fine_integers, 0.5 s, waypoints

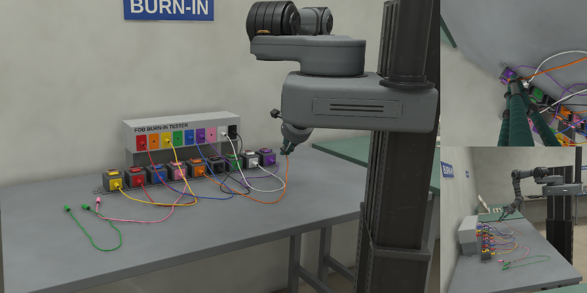R 173 -541 102, 24 -67 -70, -24 66 -72, 9. Base. Camera 113 973 526, 19 -95 -26, -98 -20 0
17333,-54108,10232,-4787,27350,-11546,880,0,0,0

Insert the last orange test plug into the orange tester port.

33413,-44837,13998,-6534,26472,-11258,0,-1,3,0
